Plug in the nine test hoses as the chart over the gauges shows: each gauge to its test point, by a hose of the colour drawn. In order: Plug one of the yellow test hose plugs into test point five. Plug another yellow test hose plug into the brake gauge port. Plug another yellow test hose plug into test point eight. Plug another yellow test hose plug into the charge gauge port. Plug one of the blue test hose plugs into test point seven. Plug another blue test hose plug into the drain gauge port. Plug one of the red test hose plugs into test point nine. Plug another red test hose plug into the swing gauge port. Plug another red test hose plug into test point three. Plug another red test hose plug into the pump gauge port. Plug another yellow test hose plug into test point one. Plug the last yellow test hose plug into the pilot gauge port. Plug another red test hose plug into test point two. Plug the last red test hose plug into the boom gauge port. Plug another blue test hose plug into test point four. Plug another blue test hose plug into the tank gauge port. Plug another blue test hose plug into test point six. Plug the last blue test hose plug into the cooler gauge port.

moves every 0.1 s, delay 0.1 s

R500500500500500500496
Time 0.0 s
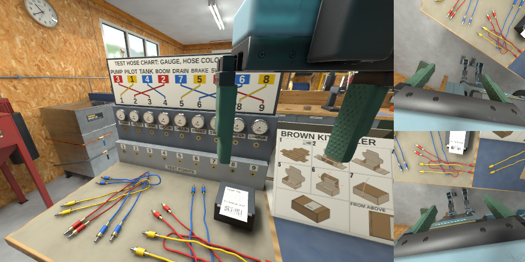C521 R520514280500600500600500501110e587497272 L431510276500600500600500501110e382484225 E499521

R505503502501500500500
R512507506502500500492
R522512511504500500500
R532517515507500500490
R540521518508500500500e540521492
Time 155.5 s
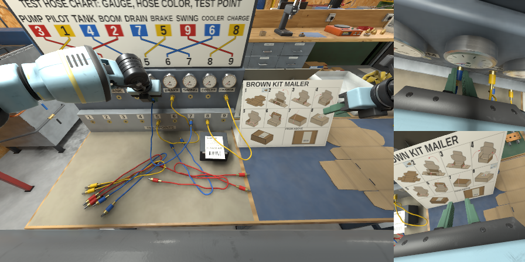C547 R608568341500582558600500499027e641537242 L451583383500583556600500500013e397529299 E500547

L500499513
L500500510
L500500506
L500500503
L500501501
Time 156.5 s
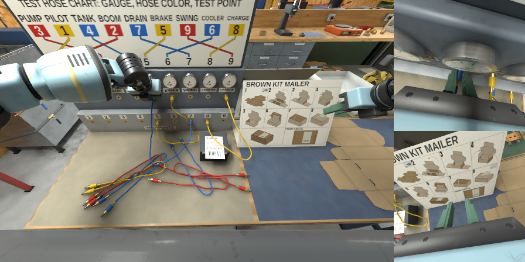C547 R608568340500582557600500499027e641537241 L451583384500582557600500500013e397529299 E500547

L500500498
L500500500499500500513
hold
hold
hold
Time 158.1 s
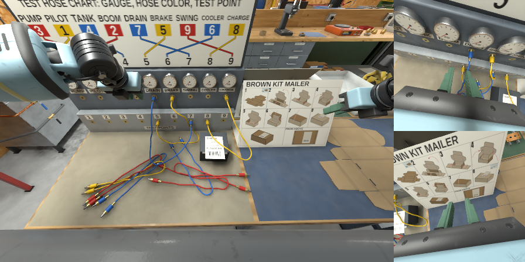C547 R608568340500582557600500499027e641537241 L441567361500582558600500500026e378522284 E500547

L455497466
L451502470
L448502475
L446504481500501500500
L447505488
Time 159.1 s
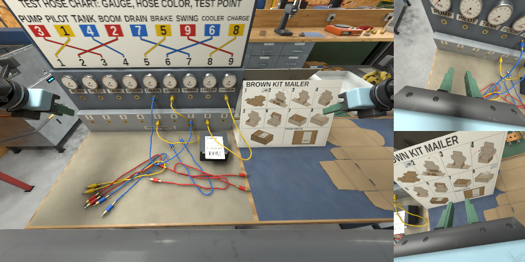C547 R608568341500582557600500499027e642537241 L391568342501582557600500499026e353534244 E500547

hold
hold
L500500500
hold
B499503500
B498510500
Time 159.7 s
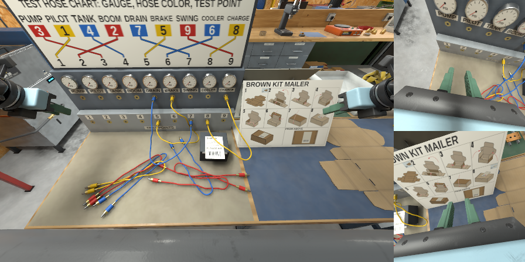C547 R608569341500582557600500499027e641537241 L388568343501582557600500499026e353535244 E500547

B497517500
B497523500
B496528500
B495532500
B494533500
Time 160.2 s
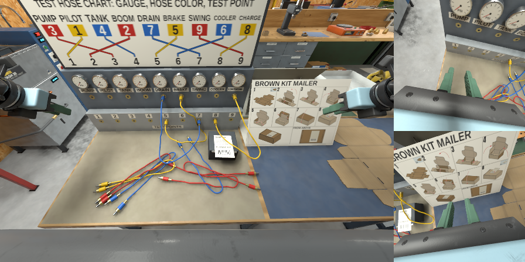C547 R608569341500582557600500499027e643537241 L388568343500582557600500499026e354534244 E500547

B494533499
B495532499
B495530500
B496525500
B497520500
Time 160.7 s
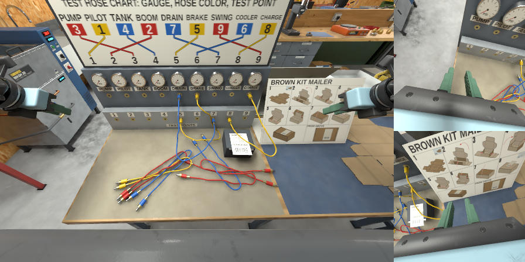C547 R608568341500582557600500499027e643537241 L388569343501582557600500499026e355535244 E500547

B498514500
B498507500
hold
hold
hold
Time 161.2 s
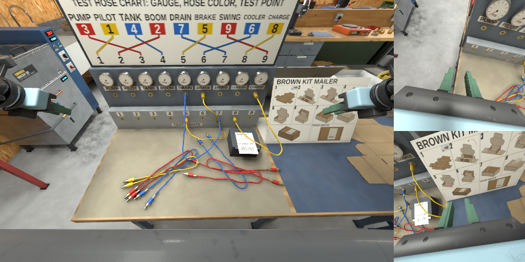C547 R608568341500582557600500499027e642537241 L388568343501582557600500499026e353535244 E500547

hold
hold
hold
hold
R500501500500501500500
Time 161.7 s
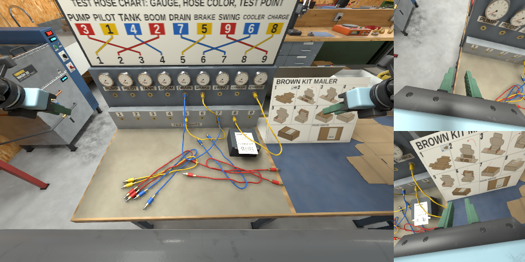C547 R608568341500582557600500499027e642537241 L388568343501582557600500499026e353535244 E500547

R497504497500505500500
R493508493500510500500
R488513489500519500500
R484518485500527500500
R481523481500533500500
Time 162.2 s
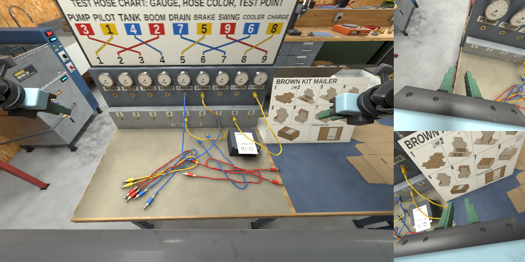C547 R604573337513582556597500477027e641538243 L388568343500582557600500499026e353535244 E500547

R480526479500536500500
R478527478500537500500
R477528478500537500500e479507545
R477529477499537501500e475509545
R477530477499537501500e473509542
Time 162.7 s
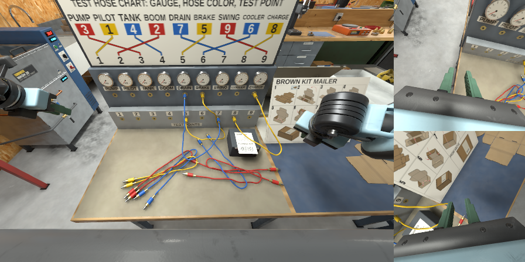C547 R593588326545582536562500421027e634541262 L388568343500582557600500499026e353535244 E500547

R477531477499537500500e472504539
R478531477500537500500e471498535
R478533477500537500500e472498531
R479534479500536500500e474499526
R482536482500533501500e477498521
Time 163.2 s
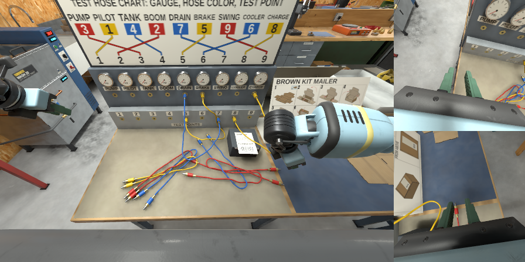C547 R580605313558582498497500400027e619543282 L388569343500582557600500499026e353534244 E500547

R485536485500528501500e480497517
R491531490500517500500e485499512
R496522496e491502506
R499511499
R500504500
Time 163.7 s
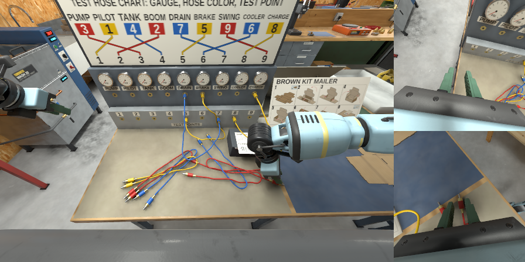C547 R575621308554582479464500407027e609543291 L388568343501582557600500499026e353535244 E500547

hold
hold
R501505500500500501500
R503510499
R503514499
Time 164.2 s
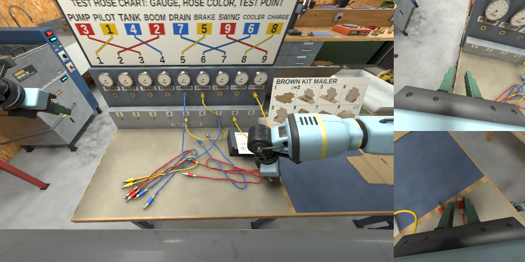C547 R575622308553582480464500407027e609544291 L388568343501582557600500499026e353535244 E500547

R502515499
R501514499
R500511500500501500500
R500506500
hold
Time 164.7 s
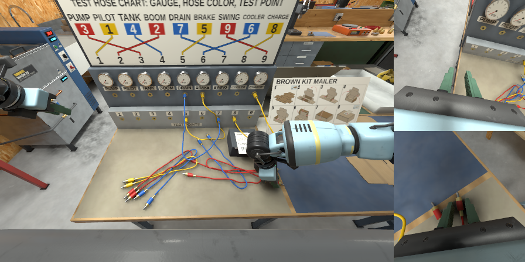C547 R576629307553582479463500407027e609548291 L388568343500582557600500499026e353535244 E500547

hold
R500500500500500500474
hold
hold
hold
hold
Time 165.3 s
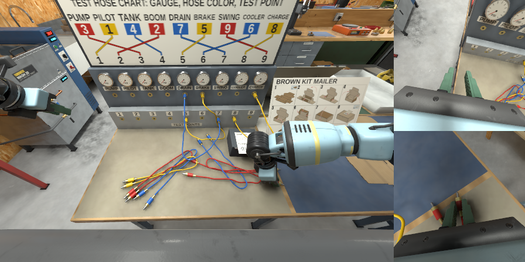C547 R576629307553582479463500407014e608548291 L388568343501582557600500499026e353535244 E500547

hold
R498490501500497501500
R496478502500493501500
R493464503500490501500
R490454504500487501500
R485446506501483502500e497463501
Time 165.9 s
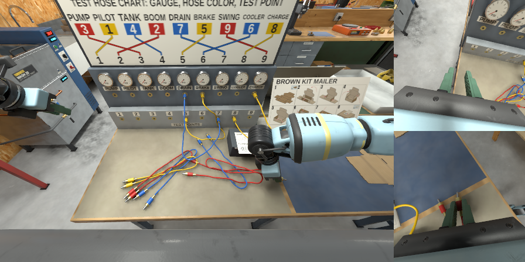C547 R574618308554583486475500403014e610543290 L388568343501582557600500499026e353535244 E500547

R481444508500481502500e491454503
R475445510500479502500e485453503
R471448511500478502500e481455502
R467450513500477503500e480461501
R464454514499477503500e483471501
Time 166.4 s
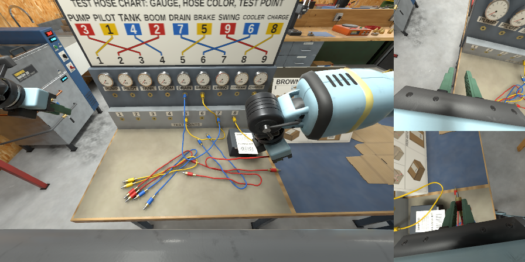C547 R561588313552585507513500401014e604520291 L388568343500582557600500499026e353534244 E500547

R462453515499476503500e482476501
R462454515499476503500e483478500
R462454515498476504500e483479499
R462455515498476503500e483480499
R462454515498475503500e482481498
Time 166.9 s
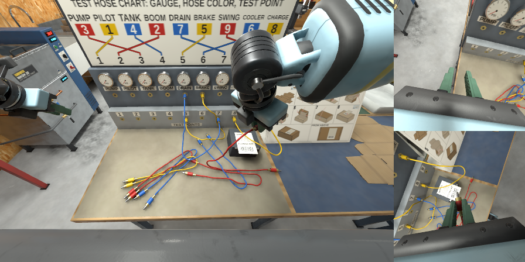C547 R540563322538589525556500417014e595506291 L388569343500582557600500499026e353534244 E500547

R462453515498475503500
R464454514498476503500
R466453513498477502500
R470451512498479502500
R474450511498481501500e482480492
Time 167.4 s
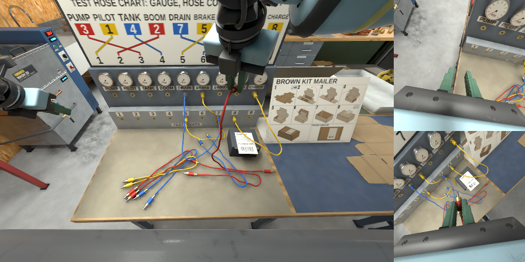C547 R521537329520591535586500450014e584497291 L388568343500582557600500499026e353535244 E500547

R479449509498482501500e481474487
R483448507498483501500e482478488
R487448506499485501500
R489449505499487500500
R491448504499488500500
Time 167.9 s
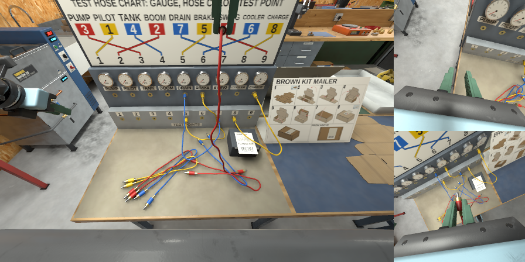C547 R511508334507593536598500479014e574486286 L388568343500582557600500499026e353535244 E500547

R493449503499489500500
R494453502499490500500
R495461503499491500500
R496470503500493500500
R497479502500496500500
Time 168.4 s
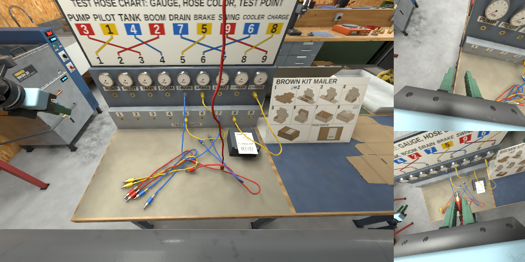C547 R507483335500594534600501499014e558479281 L388568343500582557600500499026e353535244 E500547

R499489501
hold
R501500500500500500500
hold
R500500500
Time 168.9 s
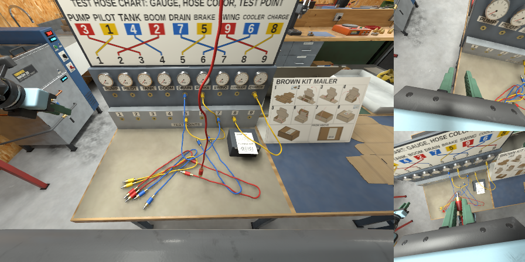C547 R507479335499594534600501501014e552478279 L388568343500582557600500499026e353535244 E500547

hold
hold
hold
hold
hold
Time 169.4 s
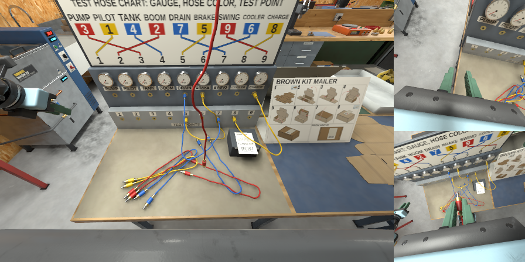C547 R507479335499594534600501501014e552478279 L388568343501582557600500499026e353535244 E500547

hold
hold
hold
hold
hold
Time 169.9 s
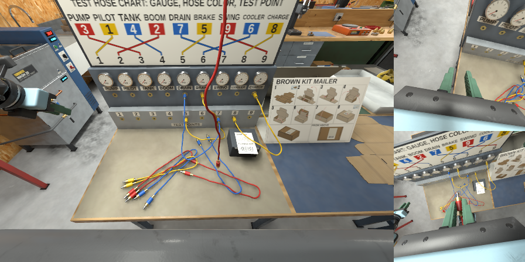C547 R507479335499594534600501501014e552478279 L388568343500582557600500499026e353535244 E500547

hold
hold
hold
hold
hold
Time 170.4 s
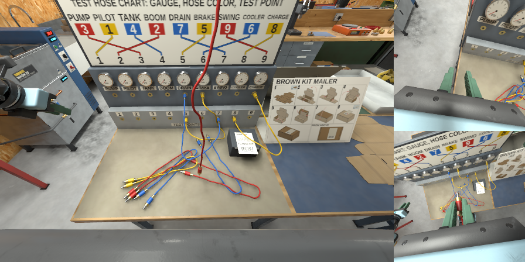C547 R507479335499594534600501501014e552478279 L388568343500582557600500499026e353535244 E500547

hold
hold
hold
hold
hold
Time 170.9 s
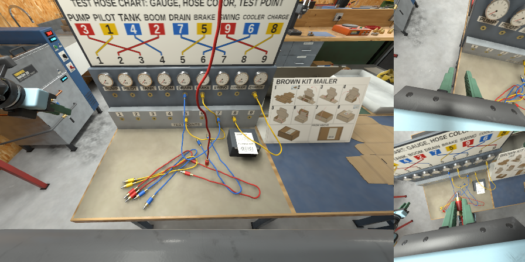C547 R507479335499594534600501501014e552478279 L388568343500582557600500499026e353535244 E500547

hold
hold
hold
hold
hold
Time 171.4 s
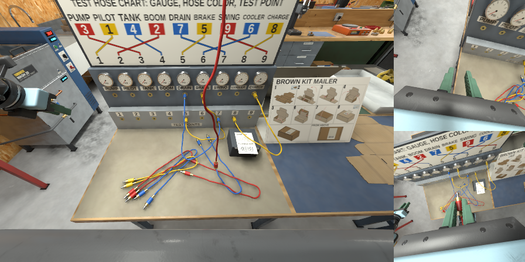C547 R507479335499594534600501501014e552478279 L388568343500582557600500499026e353535244 E500547

hold
hold
hold
hold
hold
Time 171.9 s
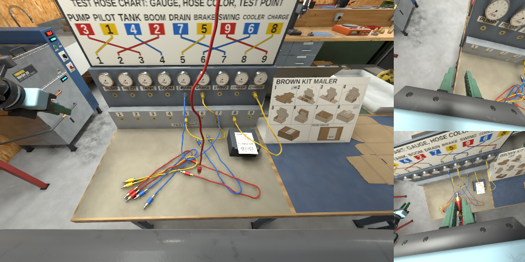C547 R507479335499594534600501501014e552478279 L388568343501582557600500499026e353535244 E500547

hold
hold
hold
hold
hold
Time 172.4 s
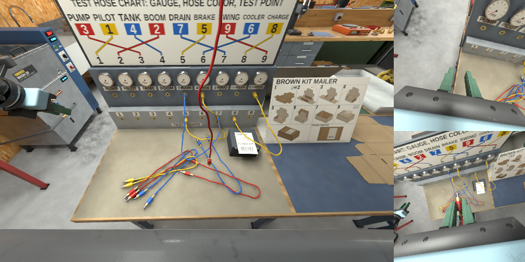C547 R507479335499594534600501501014e552478279 L388568343501582557600500499026e353535244 E500547

hold
hold
hold
hold
hold
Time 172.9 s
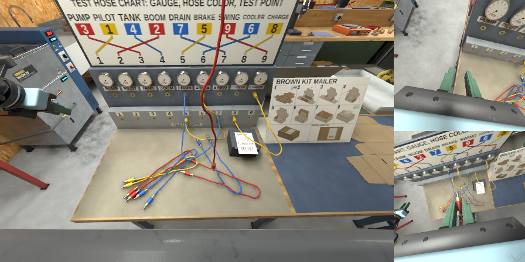C547 R507479335499594534600501501014e552478279 L388568343500582557600500499026e353535244 E500547

hold
hold
hold
hold
hold
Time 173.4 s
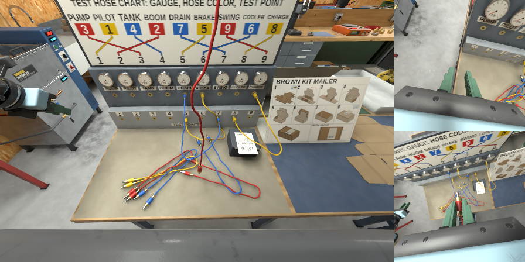C547 R507479335499594534600501501014e552478279 L388568343500582557600500499026e353535244 E500547

hold
hold
hold
hold
hold
